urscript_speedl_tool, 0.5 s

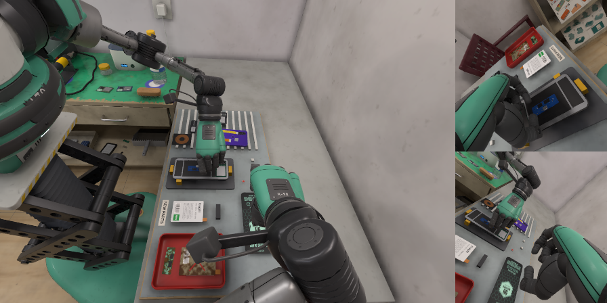R 73 356 192, -1 97 25, -2 -25 97, 12, tips 17 28 106, 17 66 108, 6 44 74, -10 40 66, -22 39 59. L -36 488 367, 0 100 -2, -6 2 100, 11, tips 17 -28 106, 18 -65 108, 7 -44 74, -10 -41 66, -22 -39 59. Base. Camera 538, 5 75 66, 100 -6 0

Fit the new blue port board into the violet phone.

speedl(in_tool([0.000, 0.000, 0.000, 0.00, 0.00, 0.00]), a=5) # right
rq_move(222) # right
set_thumb([0.000, 0.000, 0.000]) # right
set_index([0.000, 0.000, 0.000]) # right
set_middle([0.000, 0.000, 0.000]) # right
set_ring([0.000, 0.000, 0.000]) # right
set_little([0.000, 0.000, 0.000]) # right
speedl(in_tool([-0.001, -0.001, 0.030, 0.00, 0.00, 0.00]), a=5) # left
rq_move(224) # left
set_thumb([0.000, 0.000, 0.000]) # left
set_index([0.000, 0.000, 0.000]) # left
set_middle([0.000, 0.000, 0.000]) # left
set_ring([0.000, 0.000, 0.000]) # left
set_little([0.000, 0.000, 0.000]) # left
set_base([0.000, 0.000, 0.000])
